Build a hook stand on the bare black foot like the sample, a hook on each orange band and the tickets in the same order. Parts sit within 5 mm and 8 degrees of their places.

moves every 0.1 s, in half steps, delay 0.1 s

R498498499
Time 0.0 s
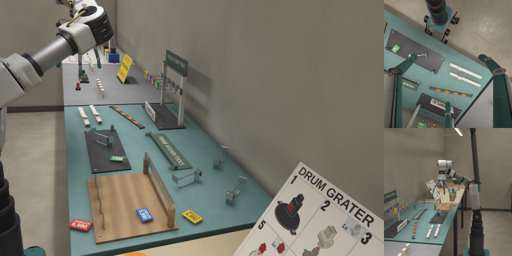C521 R389574588500600500466500594175t500404700i583548700m417548700e427522507

R496494498
R496486500e502506505
R496474500e502502508
R496462500501500498500e500494509
R496450500e496482507
R495438497e492474507
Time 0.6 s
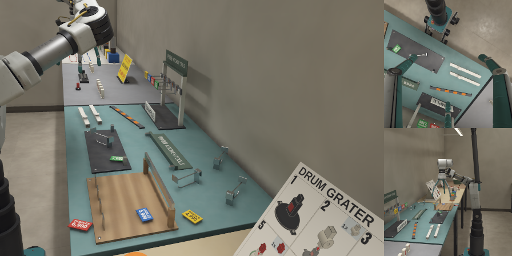C521 R389570588500600500466500594175t500404700i583548700m417548700e427521508

R498438499e493470505
R498438499e491464504
R498444499e494464503
R498446499e495460502
R498446499e495458502
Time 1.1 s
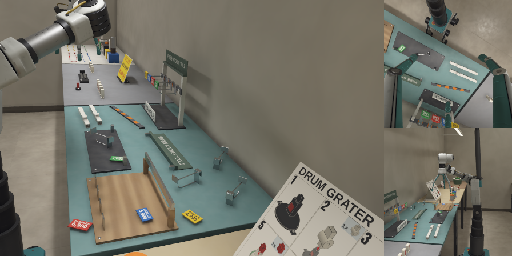C521 R389558587500600501466500594175t500404700i583548700m417548700e426515509

R498444499e495456502
R497442501e494456503
R498442499e494456503
R498448499e496460503
R498448499e496460503
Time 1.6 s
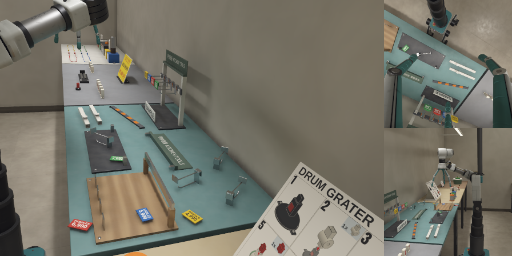C521 R389547588500600500466500594175t500404700i583548700m417548700e424506509

R500450500e498462504
R500446500e498460504
R498446499e498458504
R498448499e498458504
R498450499e498460504
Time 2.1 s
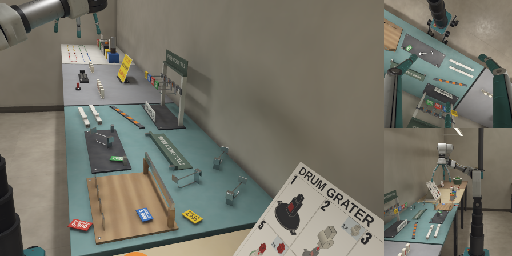C521 R389535588500600500466500594175t500404700i583548700m417548700e424496509

R498452499e500462504
R498446499e500462504
R498446499499500502500e499460506
R498448499e499464506
R498456499e502470505
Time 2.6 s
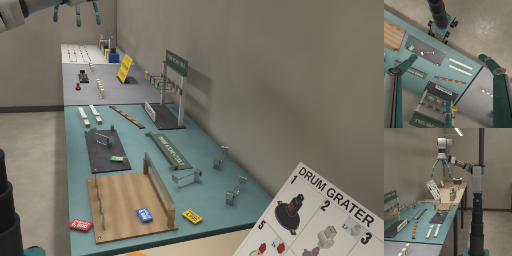C521 R389526588500600500466500594175t500404700i583548700m417548700e423490510

R497468501e503478506
R496480500e503490506
hold
hold
hold
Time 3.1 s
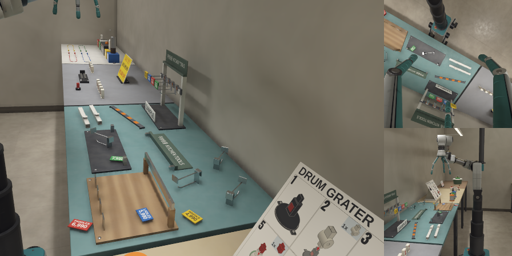C521 R389520588499600500466500594175t500404700i583548700m417548700e424486511

R503508495501502503500t500501500i499499500m501499500e511496488
R508522489500506504500t500507500i494497500m506497500e523488471
R521550478499514513500t500512500i490494500m510494500e545484447
R533578465498520520500t500511500i490495500m510495500e560486428
R544608453496528528500t500511500i491495500m509495500e576498407
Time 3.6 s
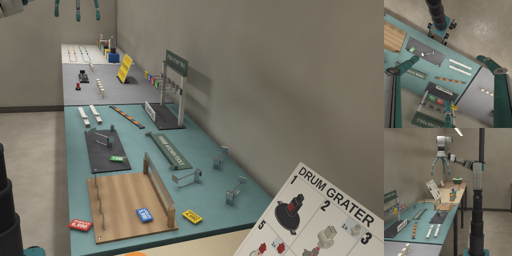C521 R391525586496600500470499595159t500414700i574543700m426543700e429484505

R553630445493534533500t500511500i491495500m509495500e585540408
R559644439492536535500t500511500i491494500m509494500e588572407
R561648435492534532500t500511500i491494500m509494500
R562644429493526521500t500511500i491494500m509494500
R562638425494520511500t500511500i490495500m510495500e561604410
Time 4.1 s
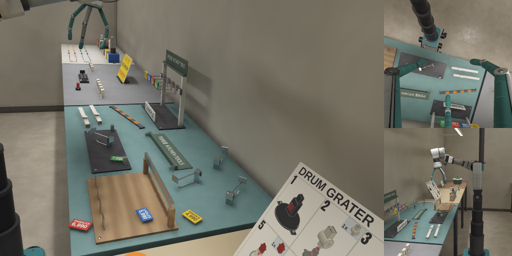C521 R400549576476597499490499600128t500430700i561535700m439535700e443492489

R563632418496512498500t500511500i490495500m510495500
R564630417499506490500t500511500i490495500m510495500
R568628414500502484500t500511500i490494500m510494500
R568626414501500482500t500512500i490494500m510494500
R569626412499500481500t500512500i490494500m510494500
